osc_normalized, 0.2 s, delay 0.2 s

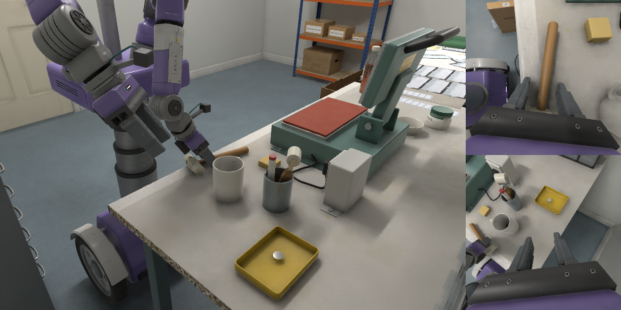R 590 -272 247, 43 37 -82, 66 -75 1, 42. L 418 11 20, 14 51 -85, 96 -27 -1, 52. Camera 1049 -575 534, -58 64 -50, 74 68 1

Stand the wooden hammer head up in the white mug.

[0.000, 0.000, 0.000, 0.000, 0.000, 0.000, 0.12, 0.000, 0.000, 0.000, 0.000, 0.000, 0.000, 0.99]
